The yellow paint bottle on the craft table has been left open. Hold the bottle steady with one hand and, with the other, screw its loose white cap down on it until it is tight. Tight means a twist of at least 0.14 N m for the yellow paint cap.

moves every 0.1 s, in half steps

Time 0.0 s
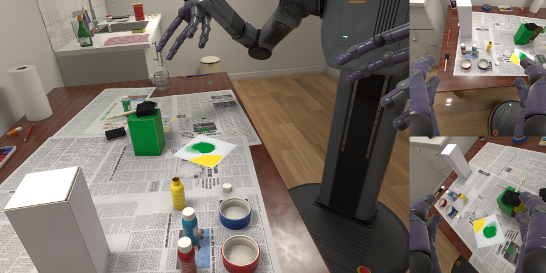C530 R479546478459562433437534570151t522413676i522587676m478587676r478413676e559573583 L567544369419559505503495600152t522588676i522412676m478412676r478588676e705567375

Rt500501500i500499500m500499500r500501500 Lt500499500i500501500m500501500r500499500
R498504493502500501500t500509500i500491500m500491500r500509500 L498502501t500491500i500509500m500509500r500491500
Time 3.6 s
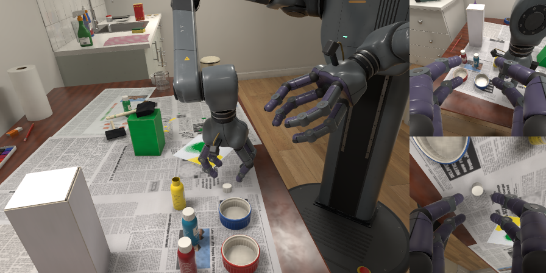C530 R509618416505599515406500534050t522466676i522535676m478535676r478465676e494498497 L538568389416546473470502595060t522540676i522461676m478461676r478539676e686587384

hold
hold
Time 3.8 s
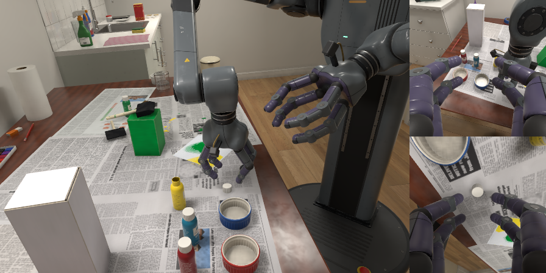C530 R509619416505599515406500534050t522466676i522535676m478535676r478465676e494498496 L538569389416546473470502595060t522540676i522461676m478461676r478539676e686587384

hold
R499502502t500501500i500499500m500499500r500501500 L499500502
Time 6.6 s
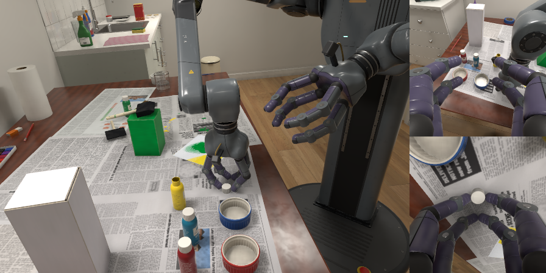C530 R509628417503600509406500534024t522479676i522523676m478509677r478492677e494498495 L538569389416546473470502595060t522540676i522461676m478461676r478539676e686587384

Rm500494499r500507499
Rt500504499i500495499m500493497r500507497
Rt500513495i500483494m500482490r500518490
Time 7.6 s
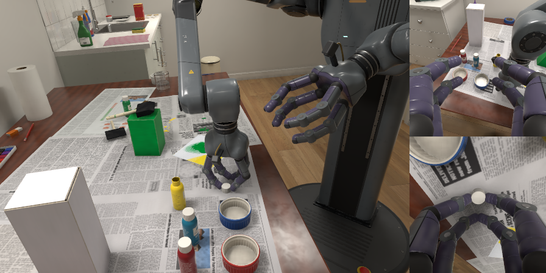C530 R509628417503600509406500534019t522482675i522521675m478507676r478494676e494498495 L538569389416546473470502595060t522540676i522461676m478461676r478539676e686587384

R490476497
R481450493500496500500
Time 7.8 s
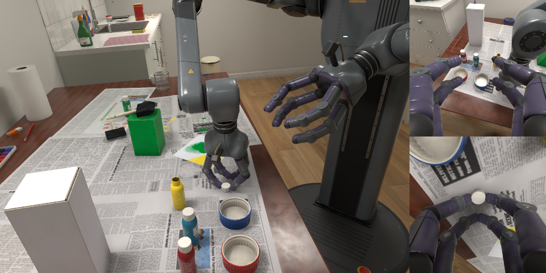C530 R508626417503600509406500534019t522482675i522521675m478507676r478494676e494497495 L538569389416546473470502595060t522540676i522461676m478461676r478539676e686587384

R472430490498478501500
R463422490498458501500
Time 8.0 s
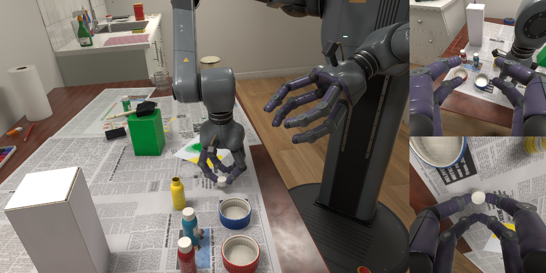C530 R505619416502600508404500528019t522482675i522521675m478507676r478494676e495494498 L538569389416546473470502595060t522540676i522461676m478461676r478539676e686587384

R456422486499442502500
R453432483499438502500 L499502502500498500500
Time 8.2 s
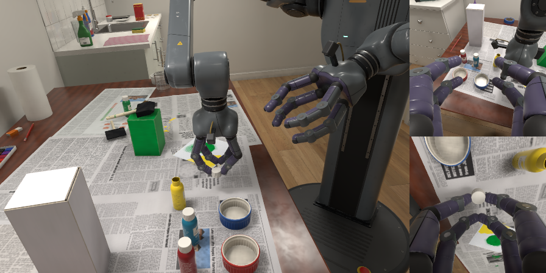C530 R501610414500600508400499506019t522482675i522521675m478507676r478494676e495492501 L538569389415546473470502595060t522540676i522461676m478461676r478539676e686587384

R456452486501448502500 L492508506499496502500
R464470488501460502500 L484514512497494503500
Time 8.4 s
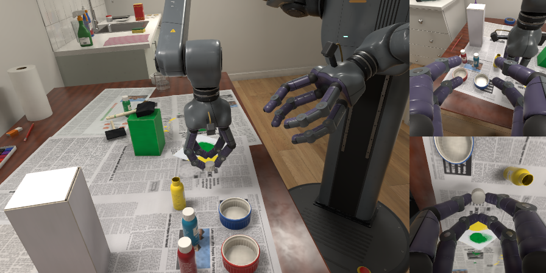C530 R496604413497600507401499486019t522482675i522521675m478507676r478494676e495490503 L537569390416546472469501595060t522540676i522461676m478461676r478539676e685587385

R468478489501464502500 L479516515496492505500e482506499
R469480492501468502500 L478514519498492506500e480466453
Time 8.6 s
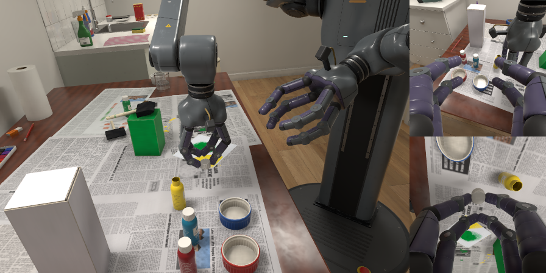C530 R492602411496600507404498472019t522482675i522521675m478507676r478494676e495490503 L535571391416544469466502594060t522540676i522461676m478461676r478539676e683588385

R479488492499480502500 L478504527499498504500e476430421
R489496495500490500500 L481496530499502502500e471416415
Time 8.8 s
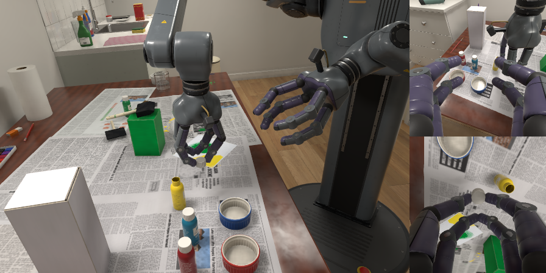C530 R489600411495600507407497464019t522482675i522521675m478507676r478494676e495490503 L532572394415542467465502593060t522540676i522461676m478461676r478539676e681581377

R494498498500494500500 L487498524499502502500e473412422
R494498498499496502500 L495504511e479408432
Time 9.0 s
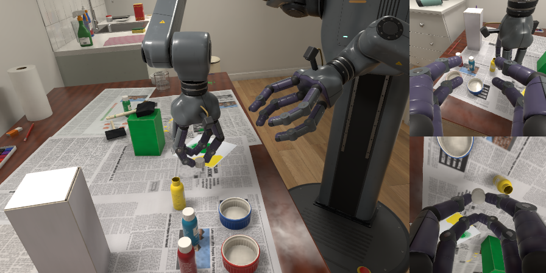C530 R489600410495600507408498462019t522482675i522521675m478507676r478494676e495491503 L531572397415541467465502594060t522540676i522461676m478461676r478539676e678572369

R494498498499496502500 L502510494501498498500e487404441
R494498498502494501500 L508514477501494498500e491400448
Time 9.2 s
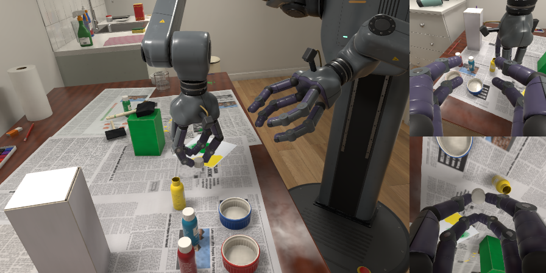C530 R488600410494600506408497460019t522482675i522521675m478507676r478494676e495490503 L531573397415541466464502593060t522540676i522461676m478461676r478539676e676562362

R494498498500494500500 L501508488e482408458
R494498498500496500500 L491502510502500501500e465418468
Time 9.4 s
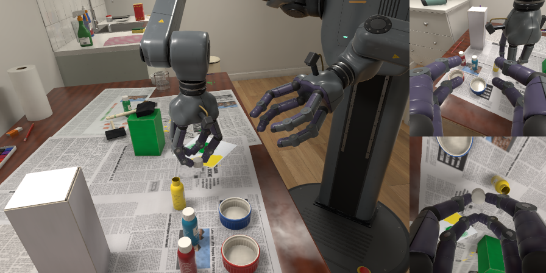C530 R487600410494600507409497458019t522482675i522521675m478507676r478494676e495491502 L531574394416540464462502592060t522540676i522461676m478461676r478539676e675552357

R494498498500496500500 L488500522e455420473
R494500498500494500500 L492504514502500501500e456416480
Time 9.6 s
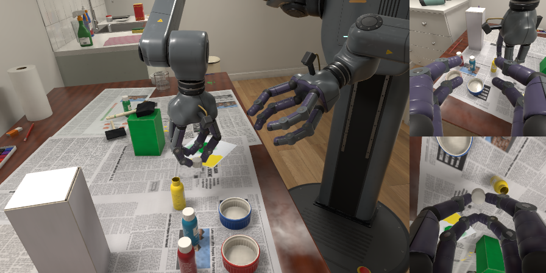C530 R487599410494600507410497457019t522482675i522521675m478507676r478494676e495491502 L530574397415540465462502593060t522540676i522461676m478461676r478539676e670543354

R494498498500494500500 L498506501500498500500e464408482
R494498498500496500500 L503508488499496498500e468410489
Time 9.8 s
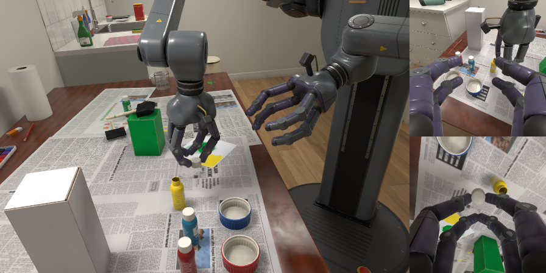C530 R486599409493600506411497454019t522482675i522521675m478507676r478494676e495491502 L529575397415539464461501592060t522540676i522461676m478461676r478539676e666534352

R494498498500496500500 L502508486499494498500e469418492
R494500498500494500500 L497506497e467440499
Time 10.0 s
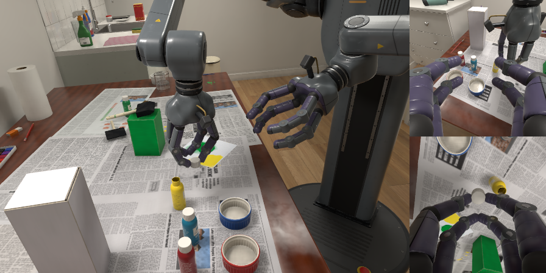C530 R485599409493600506412497453019t522482675i522521675m478507676r478494676e495491502 L530576395416539462459502591060t522540676i522461676m478461676r478539676e663525351

R494498498499494502500 L494504507500498500500e466458501
R494498498499494502500 L494504507500498500500e468462504
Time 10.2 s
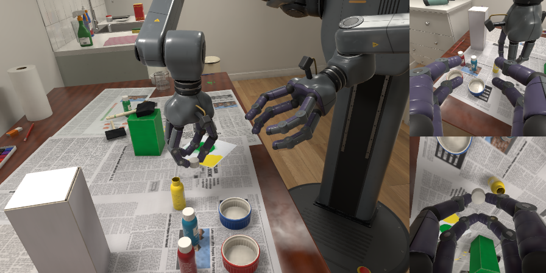C530 R484599409493600506413497451019t522482675i522521675m478507676r478494676e495491502 L529576396416539461459502591060t522540676i522461676m478461676r478539676e659520352

R494498498500496500500 L496504505500498500500e467456506
R494498498500496500500 L497504503498496499500e465456507
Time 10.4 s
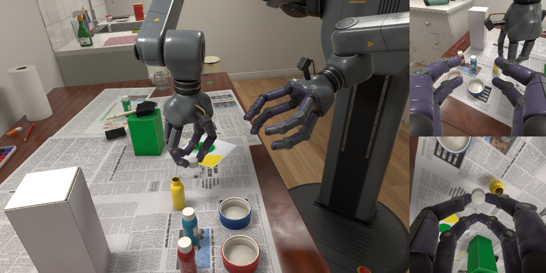C530 R484599409493600506414497449019t522482675i522521675m478507676r478494676e495491502 L529577396417539461458502591060t522540676i522461676m478461676r478539676e656515352

R494498498500494500500 L496504499e471460509
R494498498502494501500 L496504501500498500500e475470508
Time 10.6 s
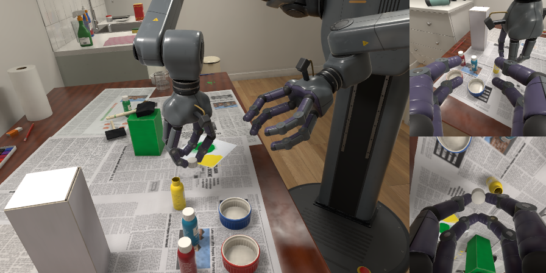C530 R483599409492600506415497448019t522482675i522521675m478507676r478494676e495491502 L528577396417538459457503590060t522540676i522461676m478461676r478539676e653511353

R495498496502496501500e499502498 L495504505499498502500e475480508
R495498496500496500500 L495504505e473484509
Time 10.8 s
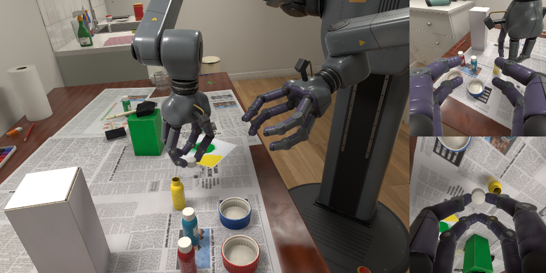C530 R482598408492599506416497446019t522482675i522521675m478507676r478494676e495491501 L527577396417538459456503590060t522540676i522461676m478461676r478539676e650509354

R494500498500494500500 L495506505500498500500e475486510
R492496498499494502500 L495504505500496500500e478486506
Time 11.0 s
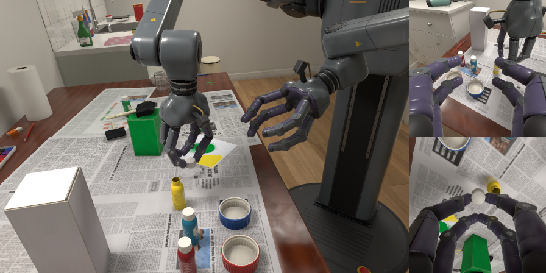C530 R482598408492599506417497444019t522482675i522521675m478507676r478494676e495492502 L527578397417537458456502590060t522540676i522461676m478461676r478539676e647507354

R492498498499494502500 L494508507499496502500e465482513
R485500494500488500500 L482516514497492503500e428466528
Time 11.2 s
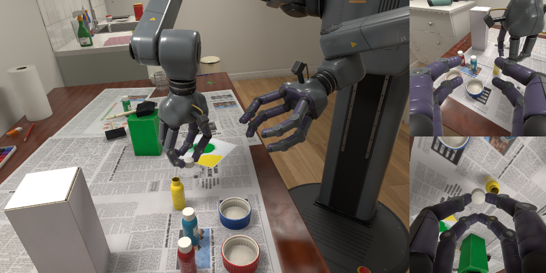C530 R481598408491599506418496442019t522482675i522521675m478507676r478494676e495492501 L526579397418537457454502589060t522540676i522461676m478461676r478539676e644505356

R475502491502484501500 L471526521496488505500e396466546
R467504491502482501500 L464530527496488507500e395482550
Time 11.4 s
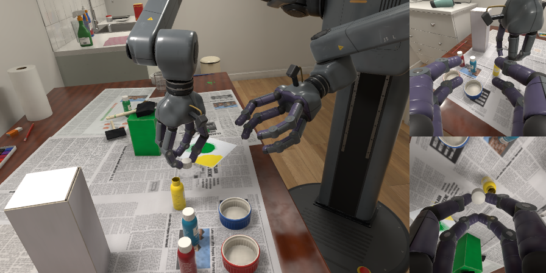C530 R478598407491599506422497437019t522482675i522521675m478507676r478494676e495493500 L523582399419534453451502587060t522540676i522461676m478461676r478539676e633501360

R469504494500482500500 L464530527496488507500e403504552
R474502491499484502500 L461534531495486509500e401516558
